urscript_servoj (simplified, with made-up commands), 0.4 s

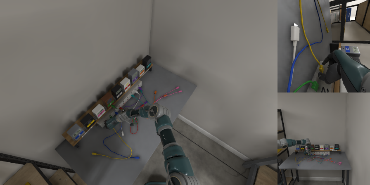R joints 40 78 -89 63 29 28 -4, 480 -584 39, 57 -40 -72, 57 82 -1, 16, tips 16 25 124, 15 69 126, 6 43 70, -10 41 62, -22 40 55. Torso joints 813. Base. Camera 229 -176 1119, 1 -55 -83, -100 -1 0
servoj([0.6975, 1.3590, -1.5558, 1.1010, 0.4975, 0.4918, -0.0698])
rq_move(212)
set_thumb([0.016, 0.025, 0.124])
set_index([0.015, 0.069, 0.126])
set_middle([0.006, 0.043, 0.070])
set_ring([-0.010, 0.041, 0.062])
set_little([-0.022, 0.040, 0.055])
set_torso([0.813])
set_base([0.000, 0.000, 0.0000])

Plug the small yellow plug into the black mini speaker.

servoj([0.6184, 1.5730, -1.4992, 1.4544, 0.7173, 0.3984, -0.2968])
rq_move(213)
set_index([0.015, 0.068, 0.126])
set_middle([0.007, 0.043, 0.074])
set_ring([-0.010, 0.041, 0.066])
set_little([-0.021, 0.039, 0.060])
